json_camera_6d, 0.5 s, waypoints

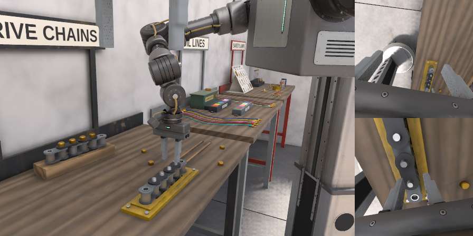R -22 127 898, -3 97 25, -89 -14 43, 35. L -51 -104 361, -2 97 26, -83 -16 53, 110. Base. Camera 440, 3 -97 -25
{"right": {"position": [-0.022, 0.127, 0.898], "rotation": [-0.447, 0.209, -0.870, -0.894, -0.137, 0.426], "gripper": 0.035}, "left": {"position": [-0.051, -0.104, 0.361], "rotation": [-0.556, 0.199, -0.807, -0.831, -0.162, 0.533], "gripper": 0.110}, "base": [0.000, 0.000, 0.000]}

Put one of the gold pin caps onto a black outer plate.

{"right": {"position": [-0.097, 0.136, 1.035], "rotation": [-0.454, 0.209, -0.866, -0.891, -0.138, 0.433], "gripper": 0.035}, "left": {"position": [-0.052, -0.104, 0.362], "rotation": [-0.556, 0.198, -0.807, -0.831, -0.161, 0.533], "gripper": 0.110}, "base": [0.000, 0.000, 0.000]}
